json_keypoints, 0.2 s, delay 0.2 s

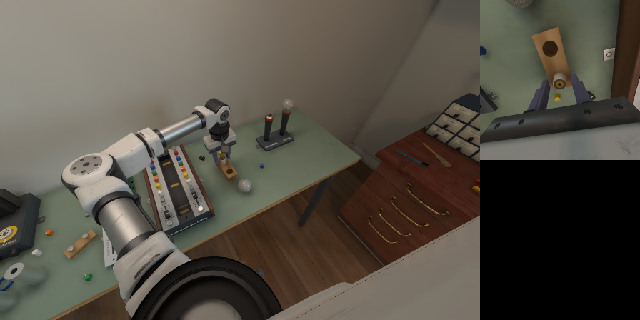R 750 -149 849, 0 0 -100, -13 99 0, 42. Camera 243 -28 1426, 61 -24 -75, -36 -93 0
{"arm": {"points": [749.7, -148.9, 969.1, 754.2, -179.8, 849.2, 746.2, -118.6, 849.0]}}

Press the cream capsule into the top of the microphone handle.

{"arm": {"points": [750.0, -149.1, 962.1, 752.8, -167.3, 842.2, 748.2, -131.8, 842.0]}}
